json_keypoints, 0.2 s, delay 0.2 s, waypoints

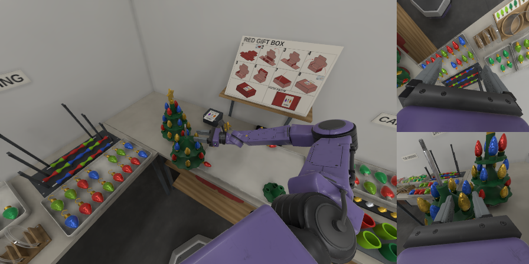R 553 -260 180, 68 72 -16, 73 -69 -2, 44. L 476 401 424, 0 0 -100, 21 98 0, 94. Base. Head -28 46. Camera 122 -38 711, 61 -33 -72, -47 -88 0
{"right": {"points": [472.3, -346.5, 199.3, 530.1, -238.3, 180.2, 576.6, -282.3, 178.8]}, "left": {"points": [476.1, 401.1, 544.1, 487.5, 456.3, 423.8, 463.8, 344.8, 424.4]}, "base": [0.0, 0.0, 0.000], "head": [-0.487, 0.803]}

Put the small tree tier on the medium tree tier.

{"right": {"points": [457.4, -355.7, 267.5, 506.9, -249.6, 225.9, 554.6, -292.3, 223.2]}, "left": {"points": [475.2, 401.0, 544.5, 486.7, 456.4, 424.3, 463.0, 344.8, 424.8]}, "base": [-0.1, 0.0, 0.000], "head": [-0.487, 0.800]}
